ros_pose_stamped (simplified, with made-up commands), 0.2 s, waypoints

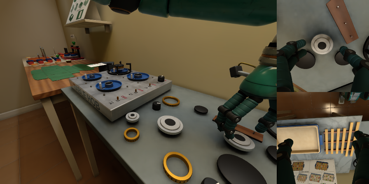R 237 -435 274, 0 0 -100, 0 100 0, 126, tips 0 -75 146, 12 74 147, -12 74 147. L 485 27 54, 0 1 -100, 77 -64 -1, 72, tips 0 46 146, 12 -44 147, -12 -44 147. Base. Head 45 26. Camera 173 65 242, 63 64 -44, 71 -71 0
right_pose: {position: {x: 0.2375, y: -0.4347, z: 0.2739}, orientation: {x: -0.001, y: 1.000, z: 0.001, w: 0.002}}
right_gripper: {position: 0.1261}
right_thumb: {thumb_x: 0.0000, thumb_y: -0.0749, thumb_z: 0.1456}
right_index: {index_x: 0.0115, index_y: 0.0737, index_z: 0.1467}
right_middle: {middle_x: -0.0115, middle_y: 0.0737, middle_z: 0.1467}
left_pose: {position: {x: 0.4847, y: 0.0268, z: 0.0537}, orientation: {x: -0.906, y: -0.423, z: 0.000, w: 0.005}}
left_gripper: {position: 0.0721}
left_thumb: {thumb_x: 0.0000, thumb_y: 0.0456, thumb_z: 0.1457}
left_index: {index_x: 0.0115, index_y: -0.0437, index_z: 0.1467}
left_middle: {middle_x: -0.0115, middle_y: -0.0436, middle_z: 0.1466}
base: {forward: 0.0000, left: 0.0000, turn_left: 0.000}
head: {pan: 0.787, tilt: 0.453}

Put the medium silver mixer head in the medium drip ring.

right_pose: {position: {x: 0.2374, y: -0.4346, z: 0.2741}, orientation: {x: -0.001, y: 1.000, z: 0.001, w: 0.002}}
left_pose: {position: {x: 0.4832, y: 0.0254, z: 0.0357}, orientation: {x: -0.906, y: -0.423, z: 0.000, w: 0.005}}
left_gripper: {position: 0.0667}
left_thumb: {thumb_x: 0.0000, thumb_y: 0.0416, thumb_z: 0.1457}
left_index: {index_x: 0.0115, index_y: -0.0407, index_z: 0.1467}
left_middle: {middle_x: -0.0115, middle_y: -0.0396, middle_z: 0.1466}
base: {forward: 0.0001, left: 0.0001, turn_left: 0.000}
head: {pan: 0.784, tilt: 0.453}
